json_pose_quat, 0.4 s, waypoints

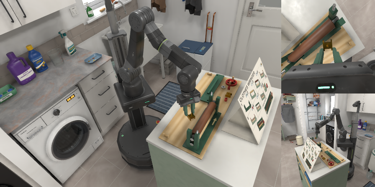R 547 183 182, 12 0 -99, -1 -100 0, 29. Base. Camera 1128 -175 937, -74 15 -66, 33 93 -15
{"arm": {"position": [0.547, 0.183, 0.182], "rotation": [0.001, -0.998, 0.003, -0.061], "gripper": 0.029}, "base": [0.000, 0.000, 0.000]}

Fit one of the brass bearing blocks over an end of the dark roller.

{"arm": {"position": [0.617, 0.145, 0.217], "rotation": [0.014, -0.974, -0.217, -0.059], "gripper": 0.000}}
